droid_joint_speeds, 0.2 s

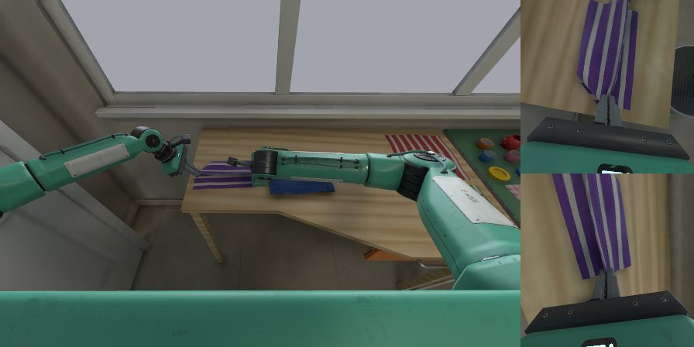R joints 65 21 -92 100 35 -70 -6, 606 20 785, 51 17 -84, 85 1 52, 2. L joints 64 53 -83 93 93 -55 -59, 612 243 782, 10 -46 -88, -99 0 -11, 2. Torso joints 610. Base. Head 0 52. Camera 131 2 1394, 61 0 -79, 0 -100 0

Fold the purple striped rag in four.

[-0.10, 0.01, -0.07, 0.10, -0.31, 0.00, 0.16, 0.98, -0.05, 0.05, -0.05, 0.09, -0.05, 0.09, 0.04, 1.00, -0.001, 0.000, 0.000, 0.00, 0.00, 0.00]
